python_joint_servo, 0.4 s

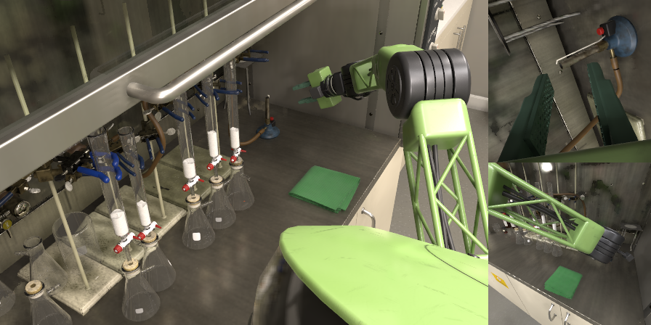R joints 6 45 76 80 38 -13, 1161 32 1065, 68 54 -50, -39 -31 -87, 35. Torso joints 551. Base. Camera -179 390 1823, 80 -11 -59, -16 -99 -4
arm.servo_j([0.104, 0.792, 1.321, 1.399, 0.662, -0.234])
arm.gripper.move(0.035)
torso.move(0.551)
base.move(0.000, 0.000, 0.000)

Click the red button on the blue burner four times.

arm.servo_j([0.126, 0.744, 1.362, 1.375, 0.678, -0.225])
arm.gripper.move(0.104)
